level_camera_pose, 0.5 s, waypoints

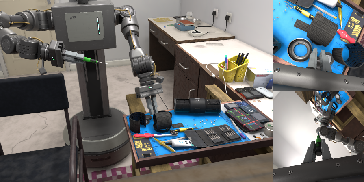R -235 327 937, 97 22 -2, -18 85 50, 16. L 58 561 891, 19 88 -43, -89 -3 -46, 9. Camera 611, -1 46 89, 100 3 0
R441582484597522498482585550016 L515640473519588457411497454009

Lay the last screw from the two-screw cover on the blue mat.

R438580484597522499481585550000 L515629474520594472433492426010
